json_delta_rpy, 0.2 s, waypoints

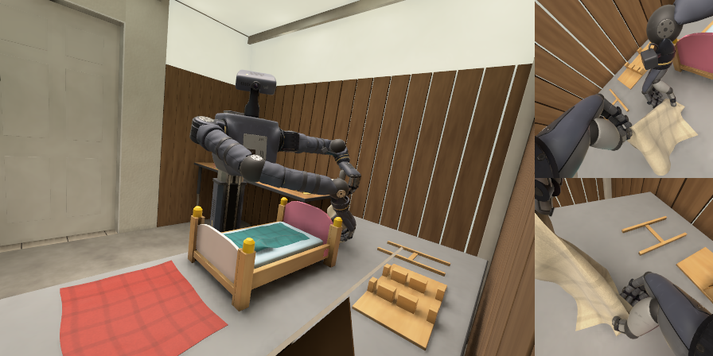R 466 229 53, -50 2 -86, 55 78 -30, 31, tips 15 22 124, 21 69 125, 4 67 125, -12 67 122, -28 67 109. L 400 326 201, 0 0 -100, -100 4 0, 0, tips 17 -41 124, 22 -54 126, 5 -49 125, -12 -47 122, -27 -50 110. Base. Camera 1087 -548 390, -83 54 -16, 53 84 13

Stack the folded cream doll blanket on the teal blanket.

{"right": {"position": {"x": 0.1, "y": -0.1, "z": 0.0}, "grip": 0.24, "thumb": {"thumb_x": 0.0, "thumb_y": 4.0, "thumb_z": 0.0}, "index": {"index_x": 0.6, "index_y": -4.0, "index_z": 0.0}, "middle": {"middle_x": 0.0, "middle_y": -5.0, "middle_z": 0.0}, "ring": {"ring_x": 0.0, "ring_y": -6.0, "ring_z": 0.0}, "little": {"little_x": 0.0, "little_y": -5.0, "little_z": 0.0}}, "left": {"position": {"x": 0.0, "y": 0.0, "z": 0.1}, "thumb": {"thumb_x": 0.4, "thumb_y": -14.7, "thumb_z": -6.3}, "index": {"index_x": -1.4, "index_y": 12.0, "index_z": -5.0}, "middle": {"middle_x": 0.3, "middle_y": 4.2, "middle_z": -2.1}, "ring": {"ring_x": 0.0, "ring_y": 0.1, "ring_z": 0.0}, "little": {"little_x": 0.1, "little_y": 0.0, "little_z": 0.0}}}
